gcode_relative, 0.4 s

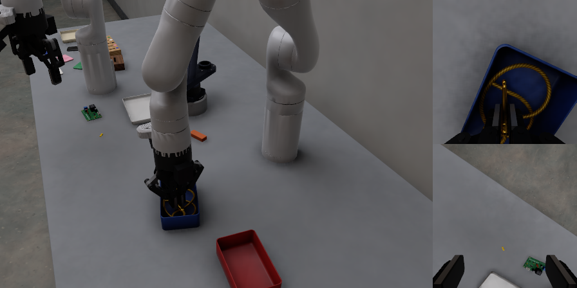R 374 -129 1036, 0 0 -100, 0 -100 0, 85. L 369 234 836, 0 0 -100, -90 43 0, 7. Camera 845 650 1430, -68 -45 -59, -55 84 -1

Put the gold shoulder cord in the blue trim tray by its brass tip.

T2 G91 G1 X0.0 Y0.0 Z0.0 A0.0 B0.0 C0.0 S19.5
